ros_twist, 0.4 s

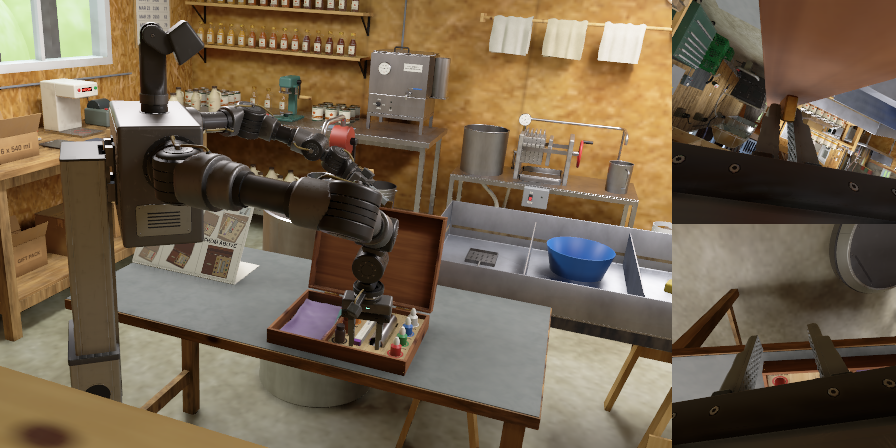R 474 -349 188, 4 7 -100, -85 52 0, 50. L 764 193 354, 57 -66 -49, 64 73 -24, 10. Base. Camera -103 -1531 924, 36 88 -32, 93 -36 6

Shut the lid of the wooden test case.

right_twist: {linear: {x: 0.000, y: 0.000, z: 0.000}, angular: {x: 0.00, y: 0.00, z: 0.00}}
right_gripper: {position: 0.050}
left_twist: {linear: {x: -0.031, y: -0.036, z: 0.013}, angular: {x: 0.10, y: -0.11, z: 0.00}}
left_gripper: {position: 0.007}
cmd_vel: {linear: {x: 0.000, y: 0.000}, angular: {z: 0.000}}
